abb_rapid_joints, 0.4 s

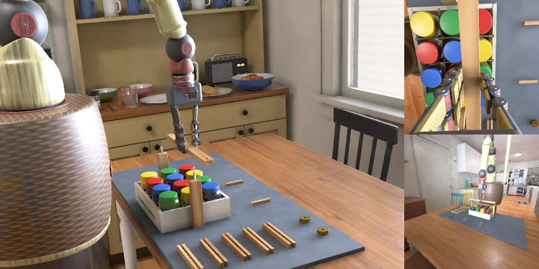R joints -18 7 56 99 0 17 -83, 425 127 205, 0 0 -100, 98 19 0, 25. Torso joints 402. Camera 224 -1235 608, 17 95 -26, 98 -20 -7
MoveAbsJ [-17.7,6.9,56.1,99.4,0.0,17.3,-83.4], vmax, fine, tool0;
g_MoveTo 25.1;
Set_torso [402.2];

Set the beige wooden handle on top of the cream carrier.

MoveAbsJ [-18.4,4.7,58.3,103.3,0.4,13.8,-83.0], vmax, fine, tool0;
g_MoveTo 13.6;
